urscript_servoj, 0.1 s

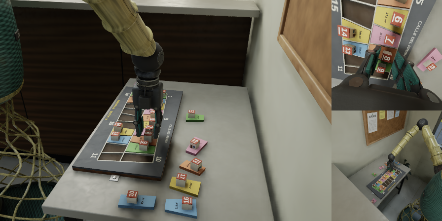R joints 138 45 13 122 -77 -43 -18, 590 -361 61, -1 0 -100, 92 -39 -1, 40. Torso joints 662. Base. Camera 457 -1090 541, 22 84 -49, 97 -24 1
servoj([2.4036, 0.7936, 0.2211, 2.1342, -1.3434, -0.7507, -0.3205])
rq_move(164)
set_torso([0.662])
set_base([0.000, 0.000, 0.0000])

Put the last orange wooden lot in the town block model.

servoj([2.4466, 0.8149, 0.2200, 2.1122, -1.2905, -0.7967, -0.3440])
set_torso([0.661])
set_base([0.000, 0.000, 0.0002])
